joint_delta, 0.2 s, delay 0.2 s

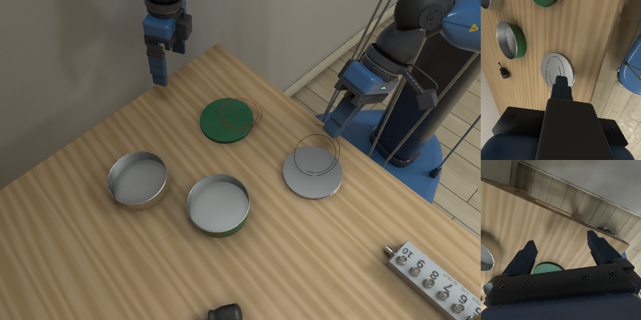R joints 2 11 95 0 -97 -136, 536 -235 70, 16 -1 -99, -72 -68 -11, 94. L joints -41 -23 123 -23 -76 -45, 363 81 74, 55 3 -84, -83 -4 -55, 0. Torso joints 723. Camera 676 315 605, -23 -44 -87, -85 53 -5

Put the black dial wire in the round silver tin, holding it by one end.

L433476525372548587500
